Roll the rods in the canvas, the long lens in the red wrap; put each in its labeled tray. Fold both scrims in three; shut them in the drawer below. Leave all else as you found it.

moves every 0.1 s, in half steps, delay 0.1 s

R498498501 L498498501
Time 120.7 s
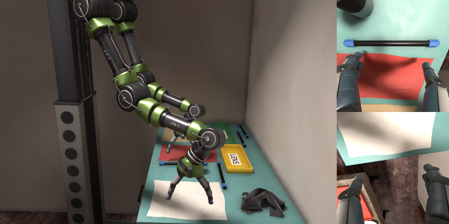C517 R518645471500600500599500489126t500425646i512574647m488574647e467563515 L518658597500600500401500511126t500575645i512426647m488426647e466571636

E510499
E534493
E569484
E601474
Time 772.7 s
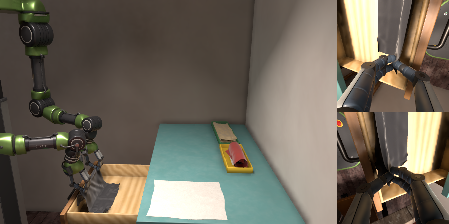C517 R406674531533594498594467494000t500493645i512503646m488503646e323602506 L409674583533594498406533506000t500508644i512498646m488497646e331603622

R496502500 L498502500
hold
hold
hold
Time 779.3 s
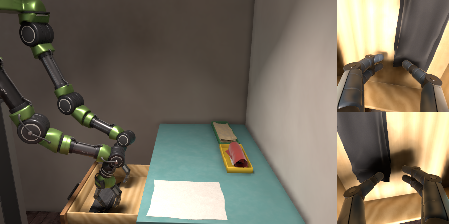C517 R433689529512599499599488494040t500471645i512528646m488528646e366596515 L437689581512599499401512506040t500530645i512472646m488472646e373595606

R495444480499500488500 L495444488499498488500
R496442468499500486500 L497444480499498486500
R498444458499500486500 L498444472497498486500
R500450456499500488500 L498450468499500486500
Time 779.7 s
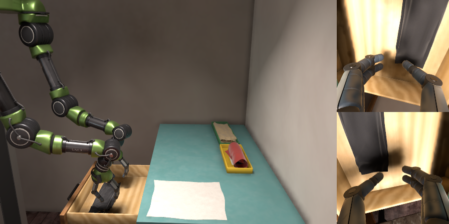C517 R433679525520598499598480494040t500471645i512528646m488528646e357599512 L436680578519598499402519505040t500530645i512472646m488472646e365598608

R500462460499500490500 L498458472499500488500
R498476472 L499472480
R499488484500500496500
R500494494
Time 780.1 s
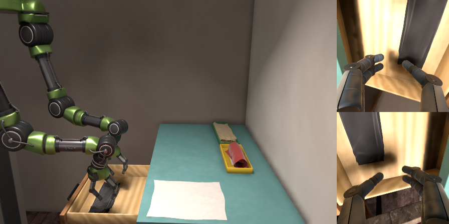C517 R433674519524597499597476494040t500471645i512528646m488528646e352600510 L436674574524597499403524505040t500530645i512472646m488472646e362599608

hold
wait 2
L498496500
R498490500e502490500 L498488500e500490500
R498474500e502474500 L498474500e502474500
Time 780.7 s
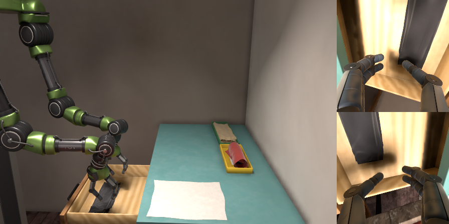C517 R433674519524597499597476494040t500471645i512528646m488528646e352600510 L437674574524597499403524505040t500530645i512472646m488472646e362599608

R498454500e502458500 L498456500e500458500
R498440500e502448500 L498440500e500450500
R498436500e502446500 L498436500e500446500
R498438502e502446500 L498438500e500446500
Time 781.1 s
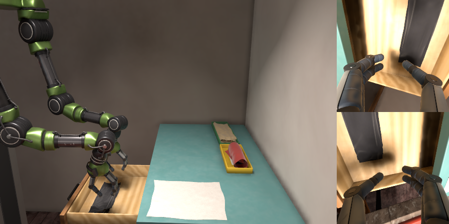C517 R434666519524597499597476494040t500471645i512528646m488528646e352593510 L437666574524597499403524505040t500530645i512472646m488472646e362591608

R498444502e502446500 L498444502e502446500
R498448502e504446500 L498448502e502446500
R498458500e504446500 L498458502e504446500
R498474500e504462500 L498474500e504462498
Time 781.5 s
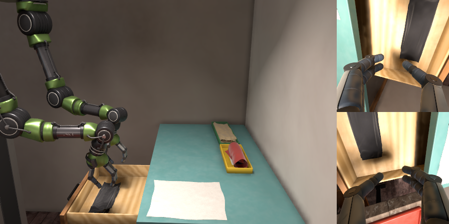C517 R434657519524597499597476494040t500471645i512528646m488528646e352584510 L437657574524597499403524505040t500530645i512472646m488472646e362582608

hold
hold
hold
hold
B504498500
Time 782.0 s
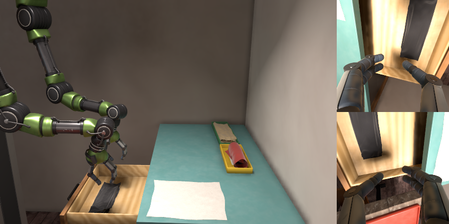C517 R434655519524597499597476494040t500471645i512528646m488528646e352581510 L437655574524597499403524505040t500530645i512472646m488472646e362580608

B512495500
B522491500
B531488500
B539485500
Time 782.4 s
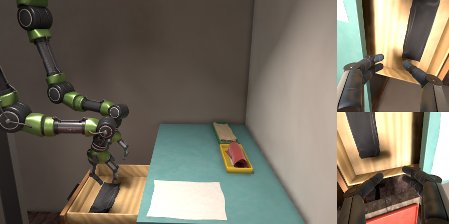C517 R439654517525597499597475494040t500471645i512528646m488528646e360581507 L442654571525597498403525505040t500530645i512472646m488472646e370580604

B545482500
B550480500
B553478500
B556478500
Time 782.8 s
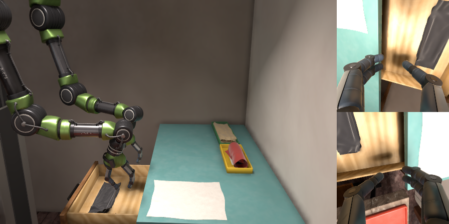C517 R459655507524597499597476494040t500471645i512528646m488528646e380581497 L462655562524597499403524505040t500530645i512472646m488472646e390580594

B556477500
B556478500
B553479500
B549481500
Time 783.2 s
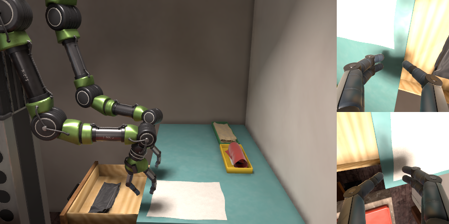C517 R482655496524597499597476494040t500471645i512528646m488528646e403581487 L485655551524597499403524505040t500530645i512472646m488472646e413580584

B544482500
B537485500
B529488500
B521492500
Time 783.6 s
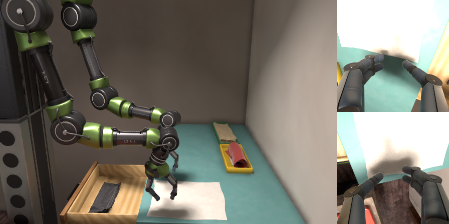C517 R499655488524597499597476494040t500471645i512528646m488528646e418582479 L502655543524597499403524505040t500530645i512472646m488472646e428580577

B512495500
hold
hold
hold
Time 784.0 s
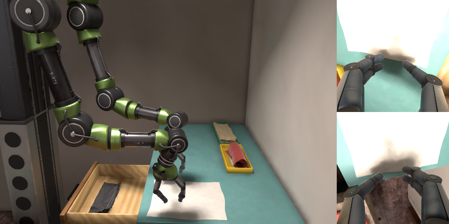C517 R503655486524597499597476494040t500471645i512528646m488528646e421582478 L506655541524597499403524505040t500530645i512472646m488472646e431580575

hold
hold
hold
hold
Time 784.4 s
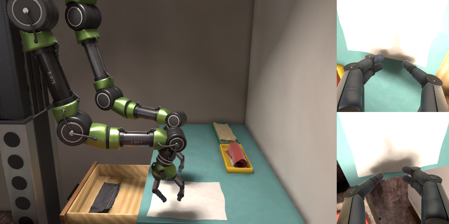C517 R503655487524597499597476494040t500471645i512528646m488528646e422581478 L506655541524597499403524505040t500530645i512472646m488472646e432580575

hold
hold
hold
hold
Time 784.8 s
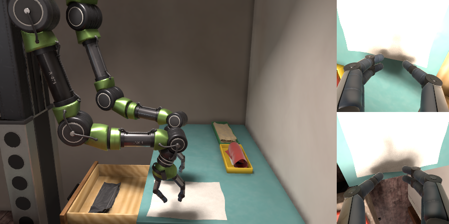C517 R503655486524597499597476494040t500471645i512528646m488528646e421581478 L506655541524597499403524505040t500530645i512472646m488472646e432580575

hold
L500500500
R498502500500500502500 L498502500500500502500
R498508500500500504500 L498508500500500506500
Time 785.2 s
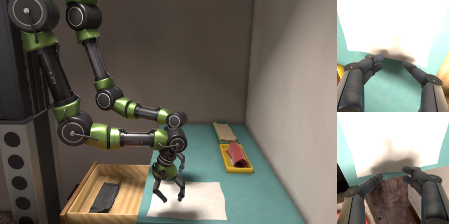C517 R503655486524597499597476494040t500471645i512528646m488528646e422581478 L506655541524597499403524505040t500530645i512472646m488472646e432580575

R500520500501500510500 L502520500501500510500
R502536502501500518500 L506536500501500518500
R506546502501500524500 L510548499501500524500
R506554502502500528500 L510554499502500528500
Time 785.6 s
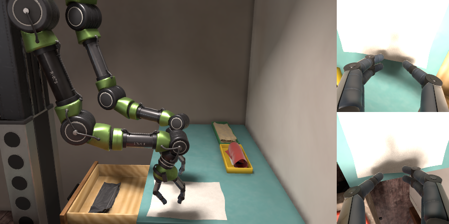C517 R503659487517598499598483494040t500471645i512528646m488528646e429579478 L506659541517598499402517505040t500530645i512472646m488472646e439577572

R506548500501500526500 L508548498501502526500
R502538500501500522500 L506538498501500522500
R498522500501500514500 L500522500501500514500
R496510500 L498510502500500508500
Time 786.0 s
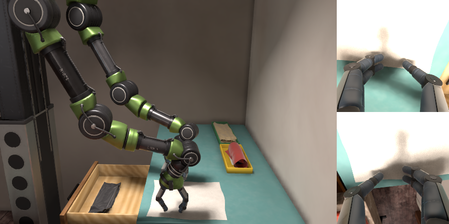C517 R504667487503600500600497494040t500471645i512528646m488528646e442574479 L508668541503600500400503506040t500530645i512472646m488472646e454569567

hold
hold
hold
hold
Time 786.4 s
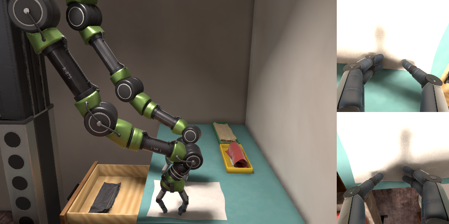C517 R504668487501600500600499494040t500471645i512528646m488528646e443574479 L508668541500600500400500506040t500530645i512472646m488472646e456567567

L498498500
R498500500 L498500500
R498502500 L496502500
R496504500 L496504500
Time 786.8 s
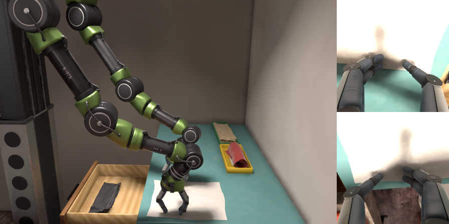C517 R504668487501600500600499494040t500471645i512528646m488528646e443573479 L508669541500600500400500506040t500530645i512472646m488472646e456567567

R498506502
R498506502 L498504500
R498506502 L498504502
R498506500
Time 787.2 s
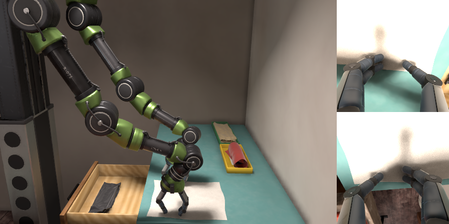C517 R504669487501600500600499494040t500471645i512528646m488528646e444573479 L508669541500600500400500506040t500530645i512472646m488472646e458566566

hold
Lt500497500i500502500m500502500
Rt500500501 Lt500493499i500505499m500505499
Lt500492498i500506499m500506499
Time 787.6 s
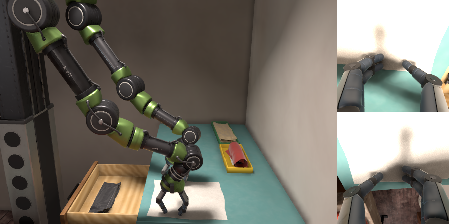C517 R504669487501600500600499494040t500471645i512528646m488528646e445573479 L508669541500600500400500506037t500527645i512474646m488473646e458566566

Lt500494499
Rm500500501 Lt500498500i500502500
Lt500501501m500501501
Li500500501m500500501
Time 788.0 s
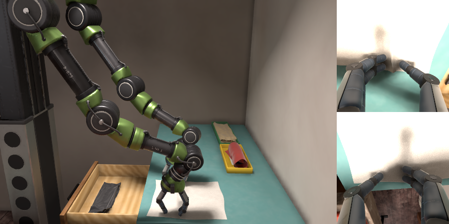C517 R504669487501600500600499494040t500470645i512528646m488527647e445573479 L508670541500600500400500506028t500522644i512478645m488478645e458566566

Rt500505500i500495500m500495500 L498502500t500498500i500503500m500503500
R498504500 Lt500489497i500509498m500509498
R500504500t500505500m500495500 L498504500t500481493i500515495m500515495
Rt500505500i500496500m500495500 L500502500t500481492i500516495m500515495
R502504500t500505500i500496500m500495500 Lt500486494i500513496m500512496
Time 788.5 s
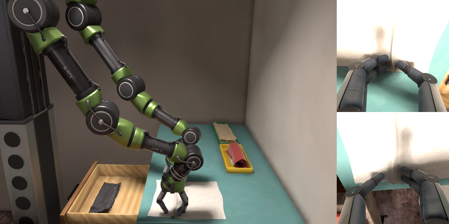C517 R504669487501600500600499494032t500474645i512523646m488523647e445573479 L508670541500600500400500506004t500509640i512488643m488488643e459565566

Rt500505500i500496500m500495500 L502500502t500492498i500509498m500509498
R500502500t500504500i500496500m500495500
R500502500t500504500i500496500m500495500 L500502502t500493498i500508498m500508498
R502502500t500504500i500496500m500495500 L500504500t500492497i500509498m500509498
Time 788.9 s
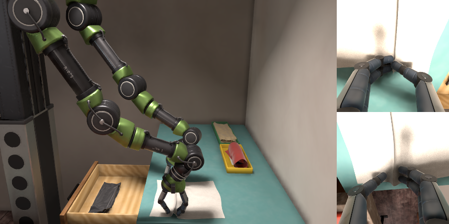C517 R504669487501600500600499494022t500479645i512519646m488517646e446572479 L508670541500600500400500506000t500504639i512493642m488493642e460564565

R502504500t500504500i500496500m500495500 L502504500t500491496i500509497m500509497
R502504500t500504500i500496500m500495500 Lt500490496i500509497m500509497
R502504500t500504500i500496500m500495500 L500504502m500509497
R502504500i500496500m500496500 L500502502
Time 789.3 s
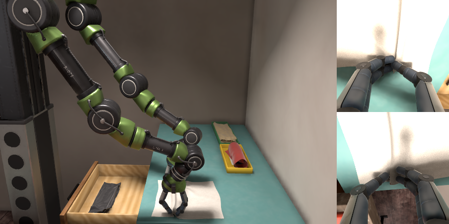C517 R505669487501600500600499494012t500484645i512514646m488512646e447572479 L509670541500600500400500506000t500505640i512495643m488495643e462562564

Rt500503501i500496500m500496500 Lt500489495i500509496
Rt500503501i500496500m500496500 L498502502t500488495m500509496
Rt500503500i500496500m500496500
Rt500504500i500496500m500496500 L496502502m500510496
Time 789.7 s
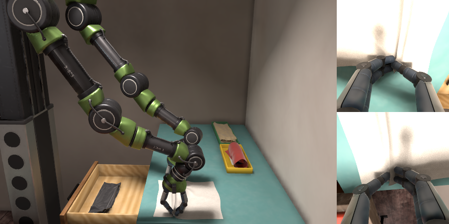C517 R505669487501600500600499494003t500488645i512510646m488507646e447571479 L509670541500600500400500506000t500505640i512495643m488495643e463562564

Rt500504500i500495500m500496500
Ri500495500m500496500 Li500510496
Rt500499500i500495500m500495500 Lt500488494
Ri500494500m500495500
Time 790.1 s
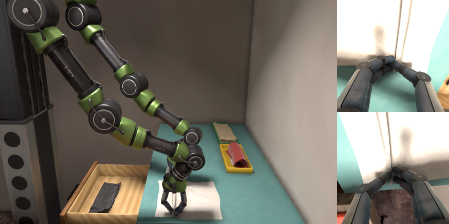C517 R506669487501600500600499494000t500489646i512506647m488505647e447571479 L509670541500600500400500506000t500505641i512495643m488494643e462563565

Rt500504499i500497499m500497499
Rt500513494i500491495m500491495
Rt500522489i500485491m500485491
Rt500524487i500482490m500482490
